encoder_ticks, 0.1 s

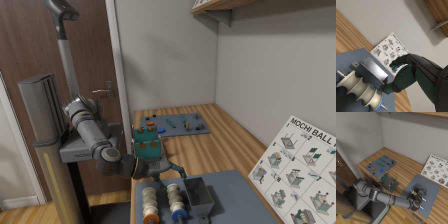R joints 90 62 36 58 41 53 -98, 406 -497 949, 48 -1 -88, 88 0 48, 55, tips 13 6 105, 20 73 106, 6 73 106. Torso joints 522. Base. Camera 345 -1000 1391, 10 93 -37, 99 -13 -5
3071,2749,2456,2703,2515,2654,929,55,13,6,105,20,73,106,6,73,106,522,0,0,2048

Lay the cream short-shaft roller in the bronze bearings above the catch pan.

3070,2779,2462,2698,2524,2631,899,55,13,6,105,20,73,106,6,73,106,522,0,0,2048
